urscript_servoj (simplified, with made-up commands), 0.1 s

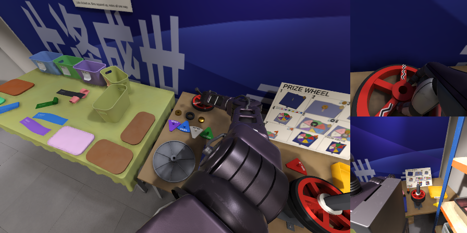R joints 12 68 -34 57 28 -44 126, 384 -672 25, 44 -11 -89, -26 -97 0, 21, tips 12 15 104, 13 61 105, 5 37 56, -8 34 50, -18 34 46. Torso joints 703. Base. Head -48 50. Camera 102 -62 639, 43 -48 -77, -74 -67 0
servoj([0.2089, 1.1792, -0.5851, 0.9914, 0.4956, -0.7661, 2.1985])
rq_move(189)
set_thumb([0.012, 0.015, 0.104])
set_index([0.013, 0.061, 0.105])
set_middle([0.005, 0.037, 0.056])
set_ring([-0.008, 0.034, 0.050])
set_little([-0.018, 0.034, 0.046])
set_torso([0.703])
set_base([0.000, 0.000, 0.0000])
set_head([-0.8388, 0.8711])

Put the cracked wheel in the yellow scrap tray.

servoj([0.1867, 1.2214, -0.5738, 1.0514, 0.5185, -0.7963, 2.2102])
rq_move(238)
set_thumb([0.013, 0.022, 0.103])
set_index([0.013, 0.055, 0.104])
